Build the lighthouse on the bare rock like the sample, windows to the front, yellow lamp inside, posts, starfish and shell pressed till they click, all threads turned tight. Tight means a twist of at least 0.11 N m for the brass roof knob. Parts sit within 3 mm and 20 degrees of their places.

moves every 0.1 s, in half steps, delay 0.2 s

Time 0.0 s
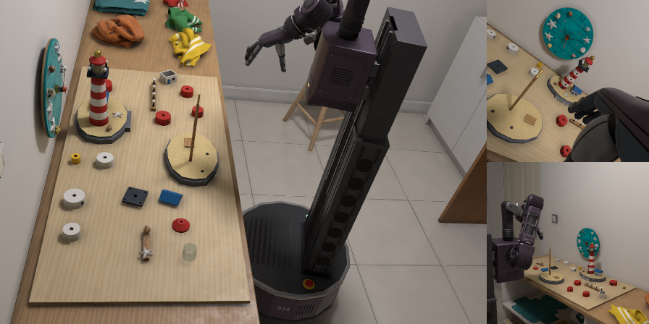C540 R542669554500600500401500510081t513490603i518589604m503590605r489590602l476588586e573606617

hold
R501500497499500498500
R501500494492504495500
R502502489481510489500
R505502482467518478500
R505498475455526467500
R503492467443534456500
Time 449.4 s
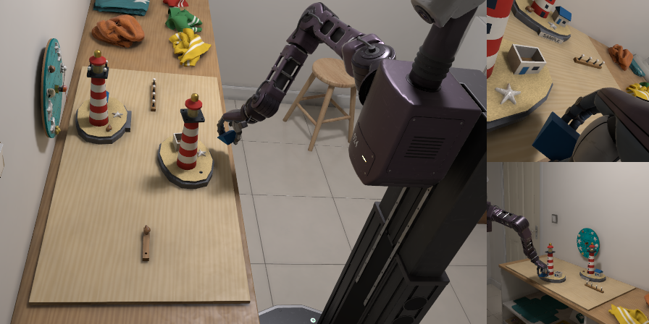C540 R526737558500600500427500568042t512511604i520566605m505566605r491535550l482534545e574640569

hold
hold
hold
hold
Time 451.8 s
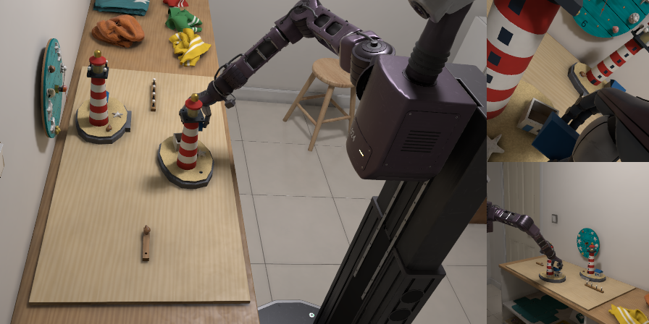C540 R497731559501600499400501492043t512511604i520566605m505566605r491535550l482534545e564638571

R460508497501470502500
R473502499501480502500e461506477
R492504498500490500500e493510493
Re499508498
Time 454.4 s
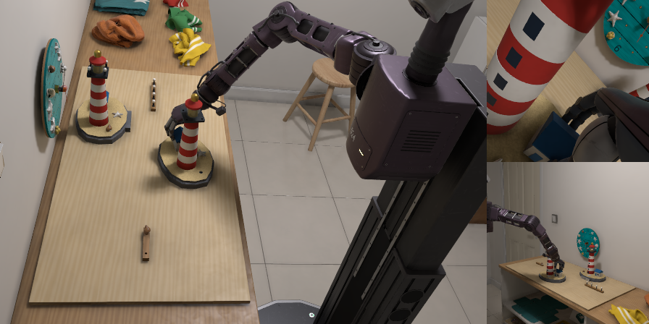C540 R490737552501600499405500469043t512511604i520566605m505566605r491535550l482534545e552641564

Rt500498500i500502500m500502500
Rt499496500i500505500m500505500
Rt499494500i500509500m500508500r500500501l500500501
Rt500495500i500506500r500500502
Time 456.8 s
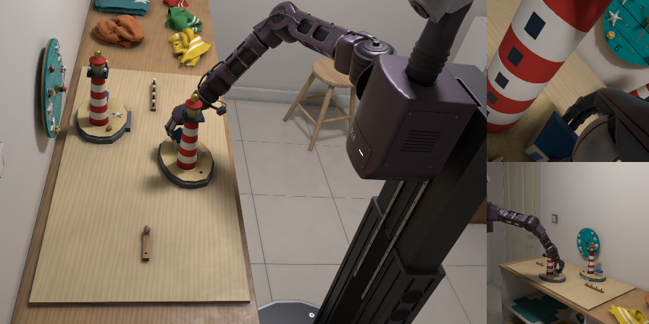C540 R490737552501600499405500469043t513511604i520566605m505566605r491534554l482533548e552641565

Rt500504500i500497500m500497500l500500499
R502498499t500502500i500499500m500499500r500500501
Rt500499500i500501500m500501500r500500501l500500501
Rt500497500i500504500m500504500l500500501
Rt500495500i500505500m500505500
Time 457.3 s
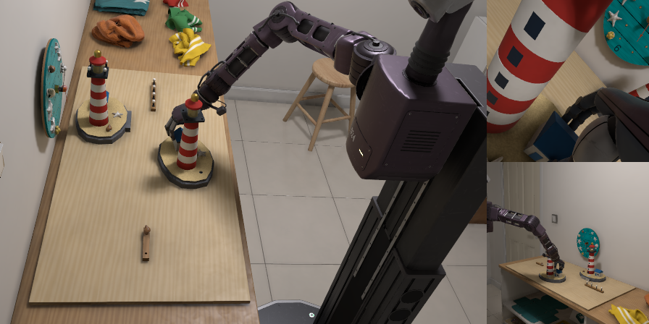C540 R490737552501600499405500469044t512510605i520567605m506567605r492534553l482533547e552641565

Rt500494500i500506500m500506500r500500501l500500501
Rt500496500r500500502l500500501
Rl500500501
Rl501500501
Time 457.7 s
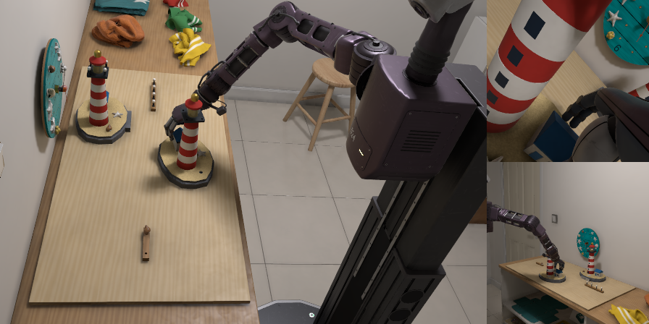C540 R490737552501600499405500469056t512505605i520573605m506573605r492534554l482533548e552641565

Rr500500501
Rl501500501
hold
Rl500500501
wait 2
R503500498
Rt500505500i500495500m500495500
R503500498500502500500
Rt500505500i500495500m500495500
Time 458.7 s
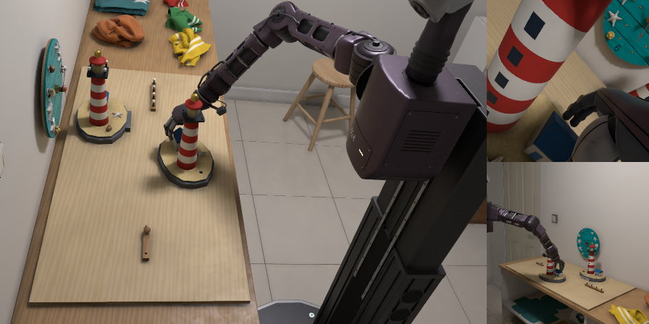C540 R490737552501600499405500469057t512504605i520574605m506574605r492534556l482533550e552641565

Rt500504500i500495500m500495500
Rt500504500i500495500m500495500
Rt500504500i499500500m499500500
Rt500499500i499500500m500499500
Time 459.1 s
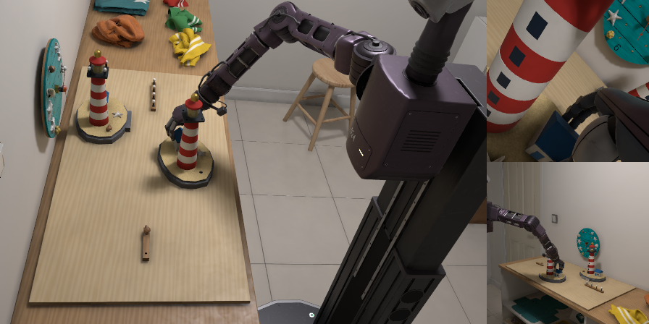C540 R491738552501600499405500470045t512510605i520568605m506568605r492534556l482533550e552641565

Rt500504500i500497500m500497499r500500499l500500499
Rt500505500i500495500m500495499r500500497l500500498
Rt501506499m500496499
Rl501500498
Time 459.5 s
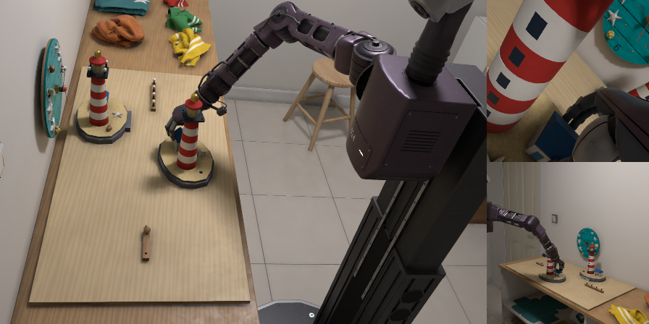C540 R491738552501600499405500470043t512511605i520567605m505567605r492534555l482533550e552641565

R502498499r500500498l501500498
Rr500500498
R502498499500498500500r500500498l500500498
R502498499t500503500i500498500m500498500r500500499l500500499
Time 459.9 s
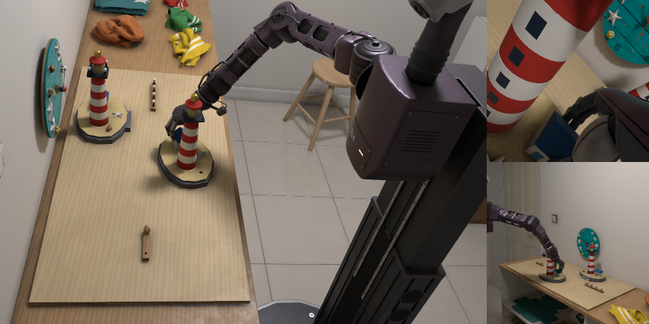C540 R490738552501600499405500470043t513511604i520566606m505567605r492534552l482533547e552641565

Rt499500500i500500501m500500501r500500501l500500501
Rt500498500i500502500m500502500
Rt500496500i500504500m500504500
Rt500493500i500507499m500507499r500500501l500500501
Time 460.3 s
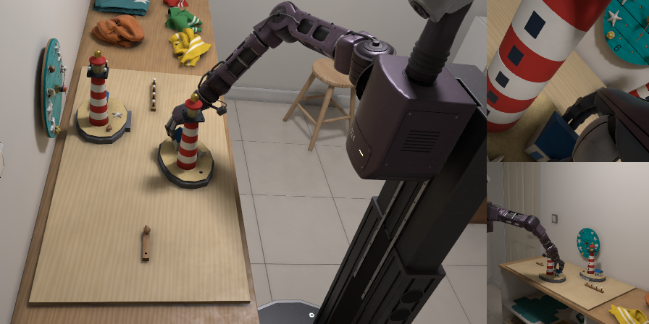C540 R490737552501600499405500469044t513511604i520568606m506568606r492534551l482533547e552641565

Rt500495500r500500502l500500501
Ri500503500m500503500l500500501
Rr500500502l500500501
Rl500500501
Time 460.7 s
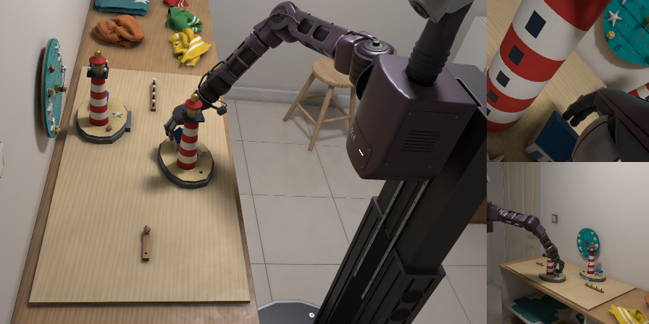C540 R491737552501600499405500469057t512505604i520574605m506574605r492534554l482533548e552641565

Rl500500501
Rr500500501
Rl501500501
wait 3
R500500500t500506500i500497500m500495500
R500500500501502502500
Rt500506500i500497500m500495500
Rt500505500i500497500m500495500
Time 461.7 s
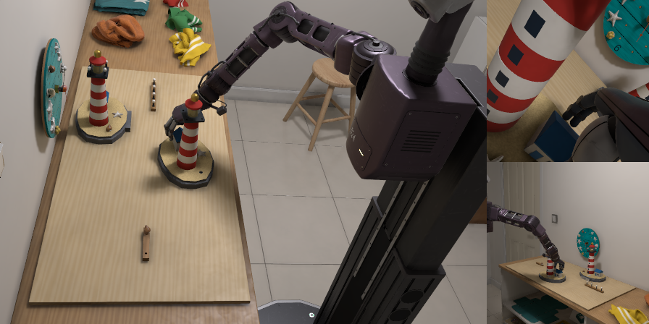C540 R490738552501600499405500469052t513507604i520573606m506572605r492534555l483533550e552641565

Rt500504500i500496500m500495500
Rt500504500m500498500
Rt500499500i500496499m500500499
Ri500495499
Rt500503500i500499500m500498500
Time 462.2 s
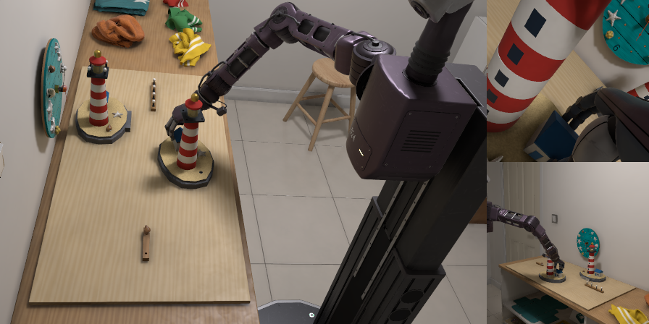C540 R490738552500600499405500470044t513512604i520568606m506568606r492534555l483533550e553642565

Rt500508499i500499500m500496500r500500498l500500498
hold
Ri499498500r500500497l500500498
Ri499497500m500496499l500500498
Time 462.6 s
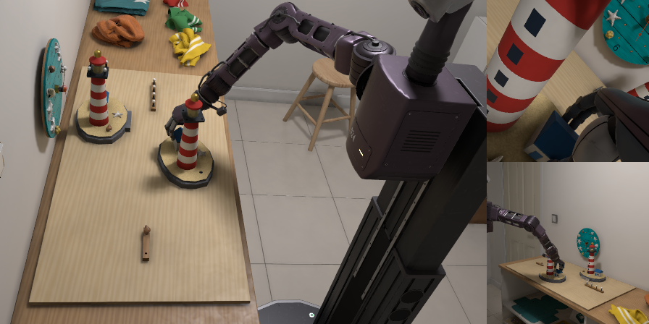C540 R490738552500600499405500470043t513511604i520567605m506567605r492534555l482533549e553642565

Rr500500498
R502496499502498499500t500504500i500498500m500497499
Rt500502500i500499500m500499500r500500501
R501498497t500499500i500501500m500501500l500500501
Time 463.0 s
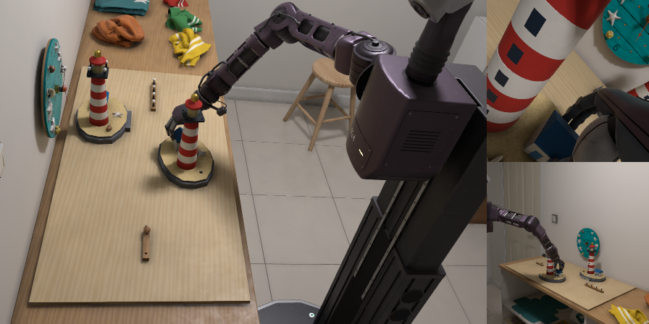C540 R490738552500600500405500470043t513512604i520567605m506567605r492533552l482533547e553641565

Rt500497500i500504500m500504500
Rt500495500i500506500m500505500
Rt500494500i500506500m500506500r500500501l500500501
Ri500503500m500504500r500500502l500500501
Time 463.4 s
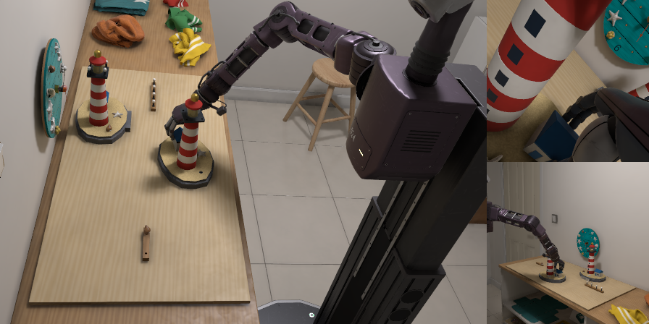C540 R490737552500600500405500469047t512510604i520570605m506570605r492533553l482533547e552641565

Rm500502500l500500501
Rl500500501
Rl500500501
hold
Rl500500501
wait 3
Rt500506500i500496500m500495500
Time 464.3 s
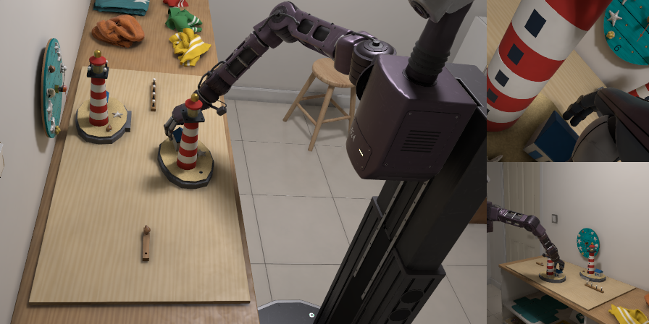C540 R490737552500600500405500469057t512505604i520574605m506575605r492533555l482533550e552641565

hold
Rt500506500i500496500m500495500
Rt500505500i500496500m500495500
Rt500504500i500495500m500495500
Rt500500501i500495500m500498500
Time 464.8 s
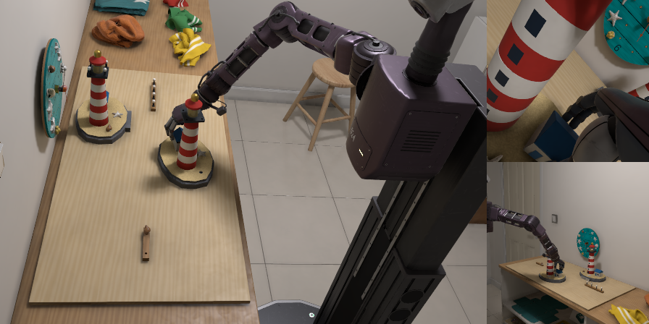C540 R490737552500600500405500469045t512511604i520569605m506569605r492533555l482533550e552641565

Rt500501500i500499500
Rt501506499i500499499m500497499r500500499l501500499
Rt501507499r500500498l501500498
Ri500497500r500500497
Rm499496499l500500498
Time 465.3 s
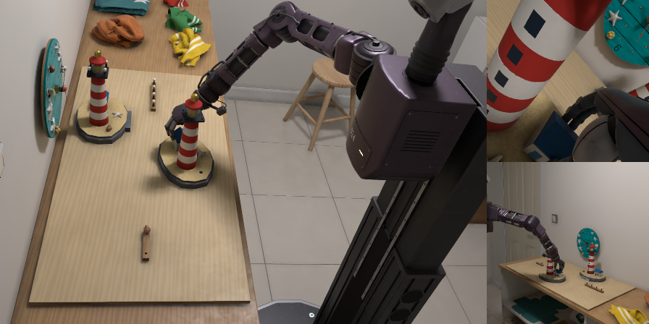C540 R490737552500600500405500469043t513511605i520568605m506567605r492533555l482533550e552641565

Rr500500498l500500498
R502498499t500504500i500498500m500497500
Rt500502500i500499500m500499500r500500501l500500501
Rt500499500i500501500m501501500
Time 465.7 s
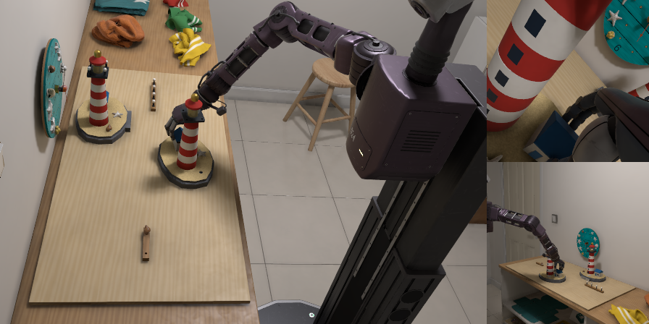C540 R490737552500600500405500469043t513512604i520567605m505567605r492533552l482533547e552641565

Rt500497500i500504500m500503500r500500501
Rt500495500i500506500m500505500
Rt500494500m500506500r500500501l500500501
Rm500504500
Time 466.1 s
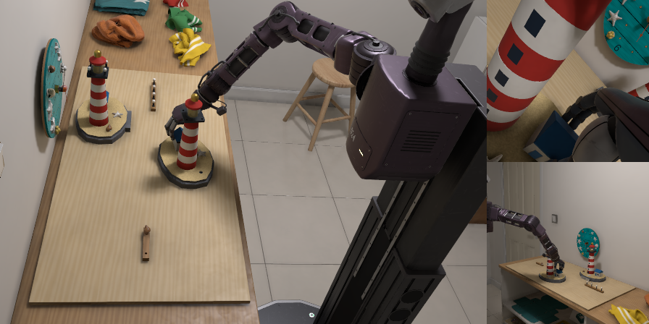C540 R490737552500600500405500469047t513510604i520570605m506569605r492533553l482533548e552641565

Rr500500502l500500501
Rl500500501
hold
Rl500500501
hold
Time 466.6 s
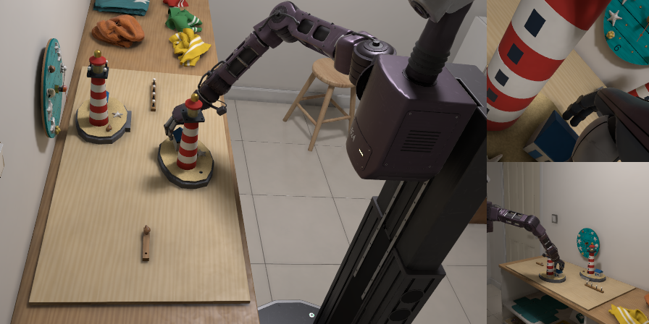C540 R490737552500600500405500469057t513505604i520574605m506574605r492533555l482533550e552641565

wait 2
R501500497500502500500t500505500i500496500m500495500
hold
Rt500505500i500496500m500495500
Rt500505500i500495500m500495500
Rt500505500i500495500m500495500
Ri500495500m500495500
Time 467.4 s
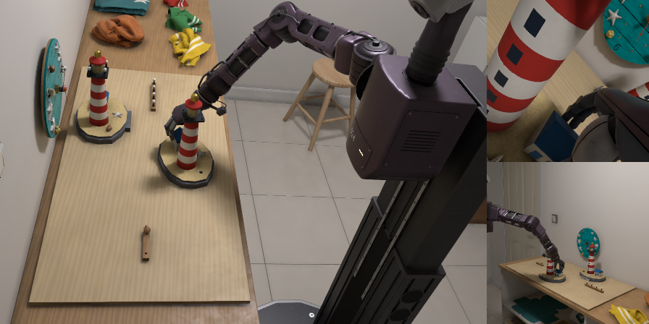C540 R490738552501600500405501470048t513509604i520570605m506569605r492533555l482533550e552641565

Rt500501500i500499500m500499500
Rt500506499i499498499m500497499r499501499l500500499
Rr500500498l501500498
Rt500507499i500497499r500500497
Ri500497500m499496499l501500498
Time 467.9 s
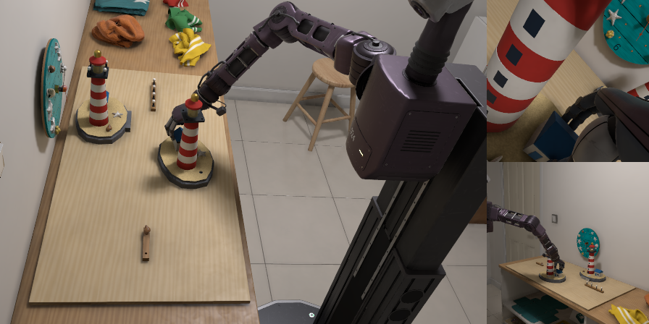C540 R490738552501600500405500470043t513511604i520567605m506567605r492534554l482533549e552641565

R502498499r500500498l500500498
R502498499500498500500t500504500m500497500
Rt500501500i500499500m500499500r500500501l500500501
Rt500499500i500501500m501501500r500500501
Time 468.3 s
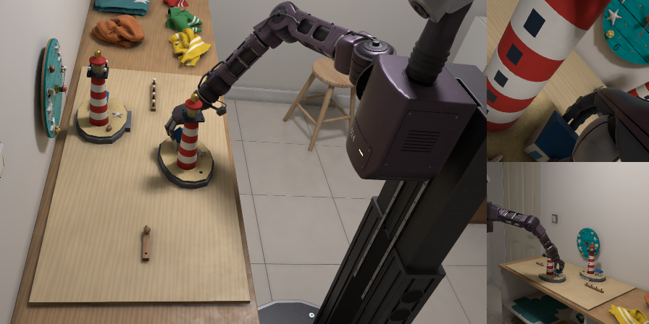C540 R490737552501600500405500470043t513512604i520567605m505567605r492533551l482533547e552641565

Rt500497500i500503500m500503500
Rt500495500i500505500m500505500
Rt500494500i500506500m500506500r500500501l500500501
Ri500504500r500500502
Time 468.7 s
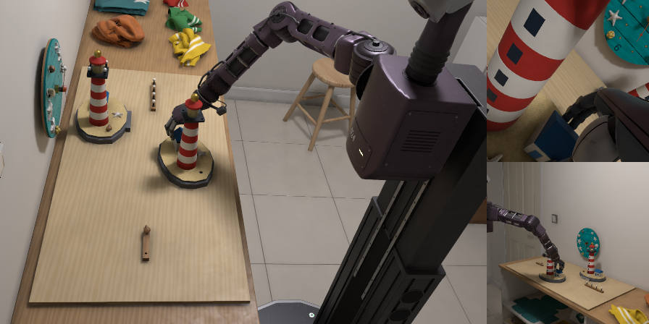C540 R490737552501600500405501469047t513510604i520569605m506569605r492533552l482533548e552641565

Rm500502500l500500501
Rl500500501
Rr500500501
hold
Rl500500501
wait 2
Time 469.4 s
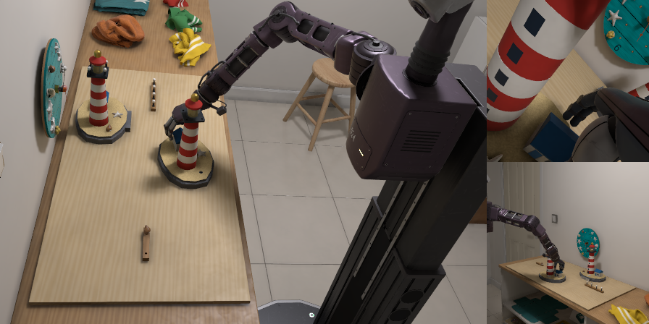C540 R490737552501600500405501469057t513504604i520574605m506574605r492533555l482533550e552641565

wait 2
R501496497
R502490499
R502482499
R499468498
R499458498
R502462499
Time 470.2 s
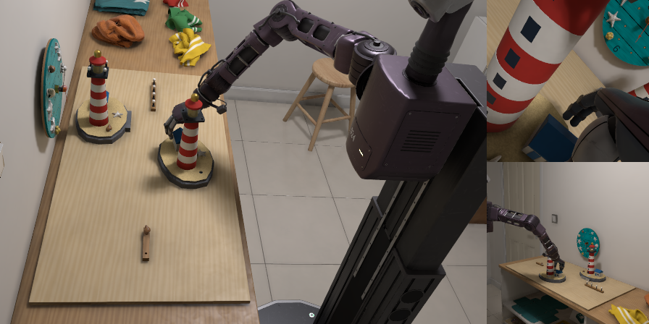C540 R490736552501600500405501469057t513504604i520574605m506574605r492533555l482533550e552639565

R503474498
R502486499
Re503500501
hold
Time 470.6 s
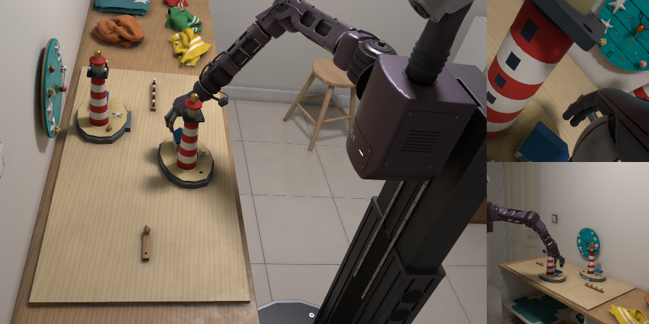C540 R490729552500600500405500469057t513504604i520574605m506574605r492533555l482533550e553634566

hold
hold
hold
hold
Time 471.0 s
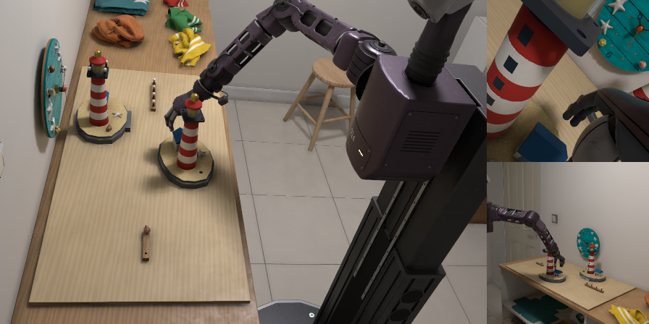C540 R490729553501600500405500469057t513504604i520574605m506574605r492533555l482533550e553633566

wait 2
Rt500499500i499503500m499496499
Rt500494501i497508501m499481492
Rt500489500i494512500m499469477
Rt500488499i494511498m500470466
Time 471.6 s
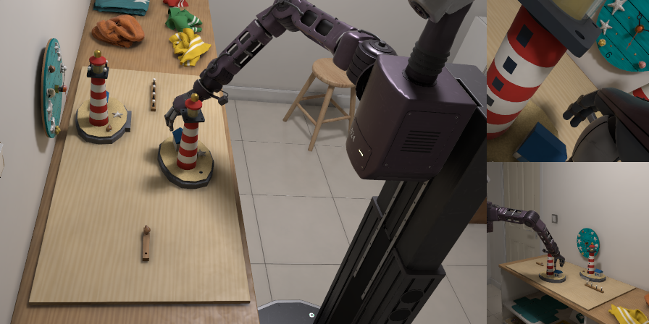C540 R490729553500600500405500469057t513502605i519578606m505567603r492533555l482533550e553633566

Rt500491498i498506498m499482469
Ri498503499m501493481
Rm501498494
Ri498500500m501500496
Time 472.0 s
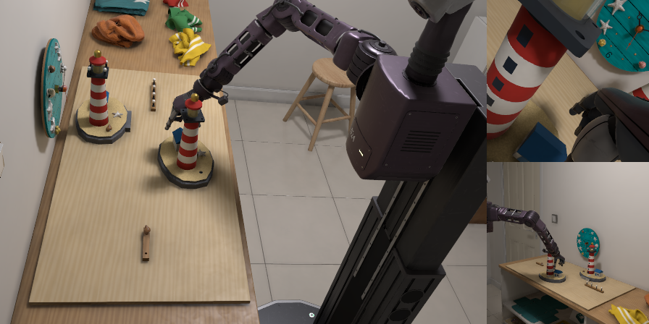C540 R490729552500600500405500469060t513490603i514589604m505537566r492533555l482533550e553633566

Ri499500500
hold
R501490497500498500500
R501484497500496500500
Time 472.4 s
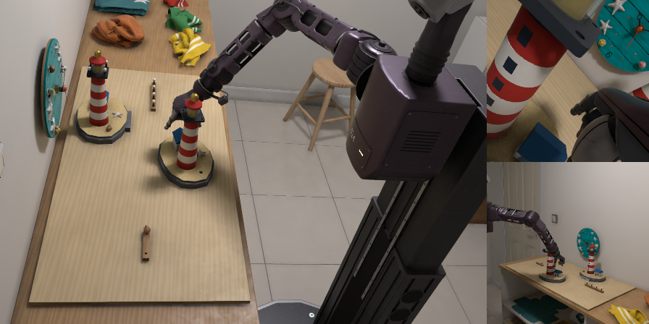C540 R490729553500600500405500469061t512489603i513589604m506537562r492533555l482533550e553633566

R501468497500492500500e519490511
R502454499503488501500e532490517
R503442501503484501500
R503432501503484501500
